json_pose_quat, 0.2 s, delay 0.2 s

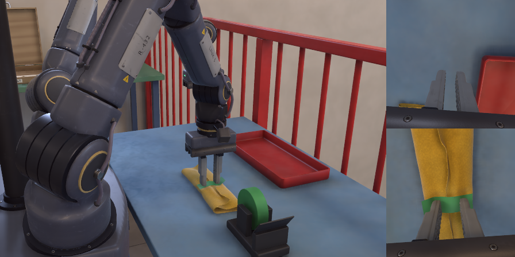R 391 -3 31, 0 0 -100, -100 0 0, 24. L 475 254 122, 0 0 -100, 100 0 0, 13. Base. Camera 46 -810 474, 33 88 -34, 94 -35 0
{"right": {"position": [0.391, -0.003, 0.031], "rotation": [0.000, 0.707, -0.707, -0.003], "gripper": 0.024}, "left": {"position": [0.475, 0.254, 0.122], "rotation": [0.000, -0.705, -0.709, -0.001], "gripper": 0.013}, "base": [0.000, 0.000, 0.000]}

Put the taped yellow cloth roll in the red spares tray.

{"right": {"position": [0.383, -0.003, 0.038], "rotation": [-0.001, 0.707, -0.707, 0.001], "gripper": 0.060}, "left": {"position": [0.475, 0.254, 0.123]}}
